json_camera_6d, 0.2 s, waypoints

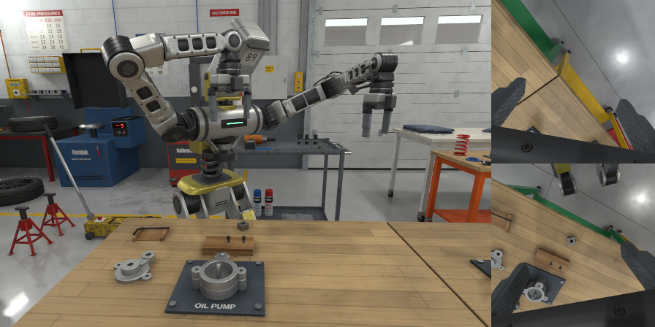R -45 -145 824, 1 97 26, 79 -16 58, 110. L 421 -103 871, 1 97 25, 79 -16 59, 110. Base. Camera 404, -1 -97 -26
{"right": {"position": [-0.045, -0.145, 0.824], "rotation": [-0.607, -0.197, 0.770, 0.795, -0.164, 0.585], "gripper": 0.110}, "left": {"position": [0.421, -0.103, 0.871], "rotation": [-0.608, -0.196, 0.769, 0.794, -0.163, 0.586], "gripper": 0.110}, "base": [0.000, 0.000, 0.000]}

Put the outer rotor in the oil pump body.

{"right": {"position": [-0.045, -0.145, 0.824], "rotation": [-0.607, -0.196, 0.770, 0.795, -0.164, 0.585], "gripper": 0.110}, "left": {"position": [0.421, -0.103, 0.871], "rotation": [-0.608, -0.196, 0.769, 0.794, -0.164, 0.586], "gripper": 0.110}, "base": [0.019, 0.001, 0.114]}
